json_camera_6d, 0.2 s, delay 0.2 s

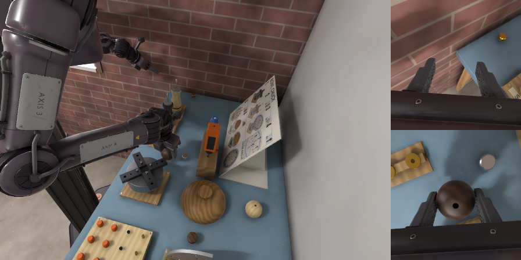R -110 89 824, 3 60 80, 87 38 -32, 52. L -225 -327 1106, 52 21 83, 63 55 -54, 59. Base. Camera 680, 8 -73 -67
{"right": {"position": [-0.110, 0.089, 0.824], "rotation": [0.493, -0.706, 0.509, 0.869, 0.377, -0.320], "gripper": 0.052}, "left": {"position": [-0.225, -0.327, 1.106], "rotation": [0.569, -0.807, -0.160, 0.635, 0.554, -0.539], "gripper": 0.059}, "base": [0.000, 0.000, 0.000]}

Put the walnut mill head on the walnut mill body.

{"right": {"position": [-0.110, 0.001, 0.823], "rotation": [0.548, -0.679, 0.489, 0.835, 0.412, -0.364], "gripper": 0.047}, "left": {"position": [-0.225, -0.328, 1.107], "rotation": [0.569, -0.807, -0.159, 0.634, 0.554, -0.539], "gripper": 0.059}, "base": [0.000, 0.000, 0.000]}
